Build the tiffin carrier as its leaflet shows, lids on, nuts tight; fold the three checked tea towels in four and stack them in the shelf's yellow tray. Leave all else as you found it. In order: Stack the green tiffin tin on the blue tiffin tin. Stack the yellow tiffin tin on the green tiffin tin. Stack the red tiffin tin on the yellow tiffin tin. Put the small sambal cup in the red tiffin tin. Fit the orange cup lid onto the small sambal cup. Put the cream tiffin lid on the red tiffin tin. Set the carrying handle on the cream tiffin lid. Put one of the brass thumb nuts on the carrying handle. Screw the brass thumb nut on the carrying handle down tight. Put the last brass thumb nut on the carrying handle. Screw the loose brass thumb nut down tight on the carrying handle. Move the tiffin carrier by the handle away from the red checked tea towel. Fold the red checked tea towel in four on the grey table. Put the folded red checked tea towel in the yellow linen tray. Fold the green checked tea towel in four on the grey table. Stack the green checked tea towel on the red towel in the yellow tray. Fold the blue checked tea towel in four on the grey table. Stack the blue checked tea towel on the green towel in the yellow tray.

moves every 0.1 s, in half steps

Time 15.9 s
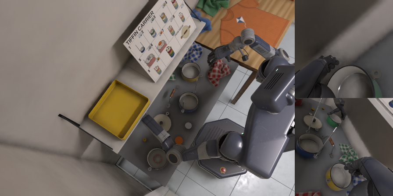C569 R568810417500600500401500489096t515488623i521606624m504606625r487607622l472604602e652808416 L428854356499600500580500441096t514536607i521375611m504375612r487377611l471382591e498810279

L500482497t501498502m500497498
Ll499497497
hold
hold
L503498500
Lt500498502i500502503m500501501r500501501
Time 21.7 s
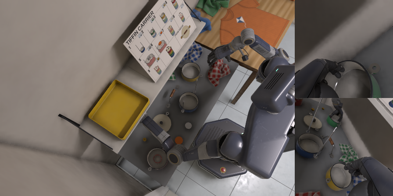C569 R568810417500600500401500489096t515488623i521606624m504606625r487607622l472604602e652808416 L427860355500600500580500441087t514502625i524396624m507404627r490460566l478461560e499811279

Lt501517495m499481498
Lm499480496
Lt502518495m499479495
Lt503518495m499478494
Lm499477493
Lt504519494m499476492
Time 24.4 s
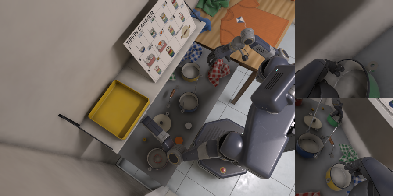C569 R568810417500600500401500489096t515488623i521606624m504606625r487607622l472604602e652808416 L427860355500600500580500441091t511503625i524395624m506399626r490460566l478461560e499811279

Lt505538482m499467488
Lt505537482
Lm499467487
Lt506537482
hold
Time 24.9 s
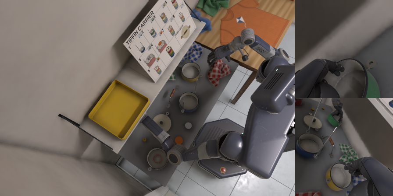C569 R568810417500600500401500489096t515488623i521606624m504606625r487607622l472604602e652808416 L427860355500600500580500441094t513505625i524395624m506397626r490460566l478461560e499811279

Lt506536483
Lt506535483
hold
hold
hold
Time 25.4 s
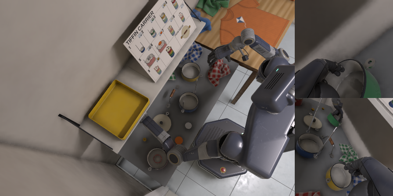C569 R568810417500600500401500489096t515488623i521606624m504606625r487607622l472604602e652808416 L427859355500600500580501441096t515507624i523396625m507398626r490460566l478461560e499811279

Lt505532484
hold
hold
Lm497467487
hold
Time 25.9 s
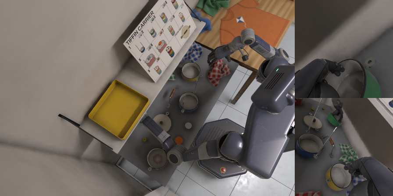C569 R568810417500600500401500489096t515488623i521606624m504606625r487607622l472604602e652808416 L427859355499600500580501441096t516507625i523396625m507398626r490460566l478461560e499811279

hold
hold
Lt504531485
Li501498500m497466487
hold
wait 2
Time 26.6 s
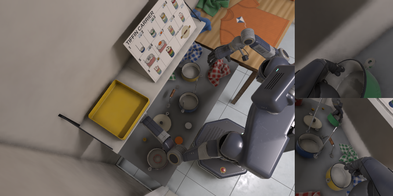C569 R568810417500600500401500489096t515488623i521606624m504606625r487607622l472604602e652808416 L427859355499600500580501441096t516507624i524396625m507398627r490460566l478461560e499811279

Lm496466486
Li500497499
hold
hold
L502498496500502500500i500496499
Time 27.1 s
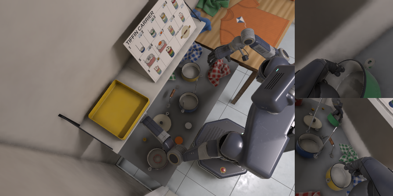C569 R568810417500600500401500489096t515488623i521606624m504606625r487607622l472604602e652808416 L427859355499600500580501441096t516508624i524397625m506398627r490460566l478461560e499811279

L503492495501502501500
L506490495504502507500
L509492495508504512500i500496498m498466486
L512494492509504513500
L512494492509504513500i500495498
